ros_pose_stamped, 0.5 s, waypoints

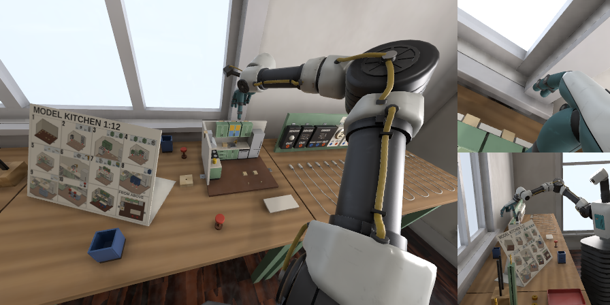R 563 -576 244, 7 2 -100, 81 -58 5, 96, tips 15 -12 123, 24 106 124, 6 106 125, -10 40 66, -22 39 59. Base. Head -45 30. Camera 146 -69 503, 51 -61 -61, -70 -71 13
pose: {position: {x: 0.5625, y: -0.5763, z: 0.2437}, orientation: {x: 0.888, y: 0.459, z: 0.037, w: 0.008}}
gripper: {position: 0.0960}
thumb: {thumb_x: 0.0150, thumb_y: -0.0124, thumb_z: 0.1229}
index: {index_x: 0.0238, index_y: 0.1060, index_z: 0.1239}
middle: {middle_x: 0.0064, middle_y: 0.1057, middle_z: 0.1251}
ring: {ring_x: -0.0097, ring_y: 0.0402, ring_z: 0.0660}
little: {little_x: -0.0216, little_y: 0.0389, little_z: 0.0595}
base: {forward: 0.0000, left: 0.0000, turn_left: 0.000}
head: {pan: -0.787, tilt: 0.523}

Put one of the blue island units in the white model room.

pose: {position: {x: 0.5633, y: -0.5755, z: 0.2437}, orientation: {x: 0.888, y: 0.459, z: 0.036, w: 0.008}}
thumb: {thumb_x: 0.0151, thumb_y: -0.0121, thumb_z: 0.1232}
index: {index_x: 0.0241, index_y: 0.1055, index_z: 0.1237}
middle: {middle_x: 0.0065, middle_y: 0.1062, middle_z: 0.1251}
ring: {ring_x: -0.0098, ring_y: 0.0402, ring_z: 0.0659}
little: {little_x: -0.0211, little_y: 0.0389, little_z: 0.0587}
base: {forward: 0.0105, left: 0.0253, turn_left: 0.137}
